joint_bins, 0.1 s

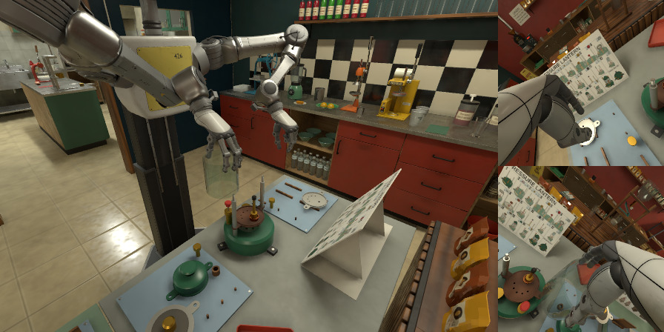R joints 102 51 -115 144 41 -75 125, 497 -92 377, -2 -5 -100, 100 2 -2, 97, tips 10 -2 135, 29 109 133, 6 113 133, -23 105 130. L joints 84 74 -122 141 15 -62 115, 501 238 302, 0 0 -100, -100 0 0, 16, tips 15 -28 134, 17 -73 135, 7 -47 80, -11 -43 72. Torso joints 905. Base. Camera 980 -506 700, -59 65 -48, 74 67 0

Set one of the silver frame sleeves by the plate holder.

147 123 104 128 120 145 144 201 128 128 128 128 128 128 128 128 128 128 128 128 129 127 128 128 129 127 128 39 128 128 128 128 128 128 128 128 128 128 128 128 128 128 128 128
